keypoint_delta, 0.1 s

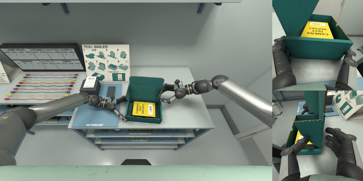R 158 567 402, -88 47 9, 8 -4 100, 45, tips 0 -33 145, 23 30 146, 0 30 146, -23 30 147. L -55 668 363, 96 25 -10, -10 0 -99, 126, tips 0 84 140, 23 -82 141, 0 -80 143, -23 -79 143. Base. Head 0 52. Camera 1559, 0 79 61, 100 0 0

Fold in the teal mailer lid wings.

R483486497500508517501483523t500498500i500501500m500500500r500500500 L501500499500500502498500502t500487506i500503501m500506503r500507503 B500500500
